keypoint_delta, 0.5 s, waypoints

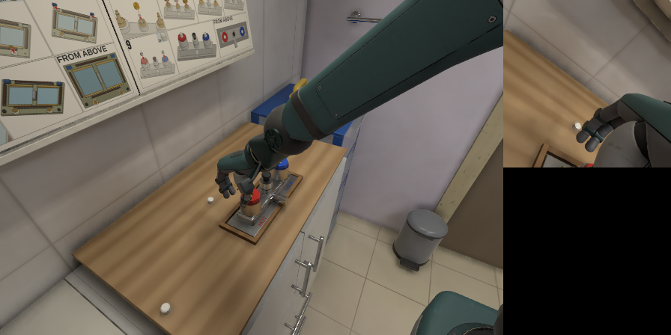R -41 392 410, -1 100 2, -70 -2 71, 29, tips 15 25 124, 24 70 125, 6 69 125. Base. Camera 553, -1 61 80, 100 2 0

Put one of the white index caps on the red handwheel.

R393552336514500515483500484t500499500i500500500m500500500 B500500500
